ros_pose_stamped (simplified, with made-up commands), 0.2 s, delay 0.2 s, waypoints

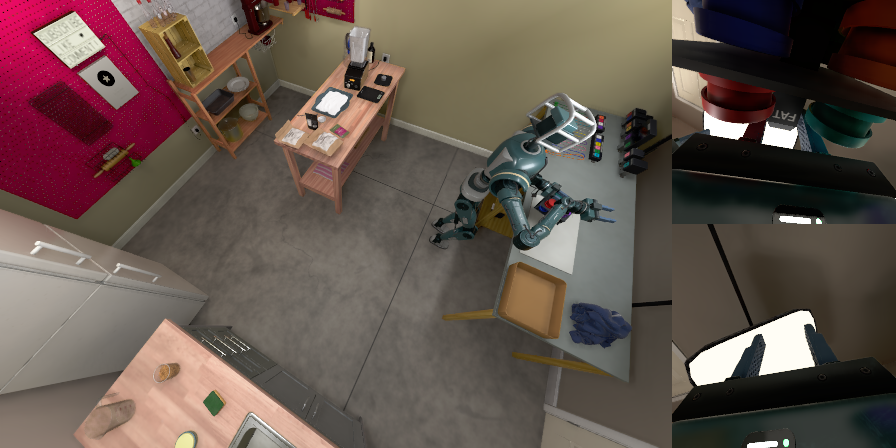R 507 -120 422, 95 32 0, -32 95 0, 55. L 420 75 211, 97 -24 0, 24 97 -3, 39. Base. Camera -235 -1332 1476, -28 31 -91, 79 61 -4
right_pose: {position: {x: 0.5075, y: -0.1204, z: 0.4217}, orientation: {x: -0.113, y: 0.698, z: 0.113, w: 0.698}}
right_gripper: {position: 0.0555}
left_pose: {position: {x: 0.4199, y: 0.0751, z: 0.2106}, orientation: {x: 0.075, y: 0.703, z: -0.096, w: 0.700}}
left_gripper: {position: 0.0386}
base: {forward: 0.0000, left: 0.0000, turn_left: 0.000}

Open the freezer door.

right_pose: {position: {x: 0.5061, y: -0.1199, z: 0.4219}, orientation: {x: -0.113, y: 0.698, z: 0.113, w: 0.698}}
left_pose: {position: {x: 0.4184, y: 0.0754, z: 0.2126}, orientation: {x: 0.081, y: 0.701, z: -0.100, w: 0.702}}
left_gripper: {position: 0.0293}
base: {forward: -0.0488, left: -0.0393, turn_left: -0.247}
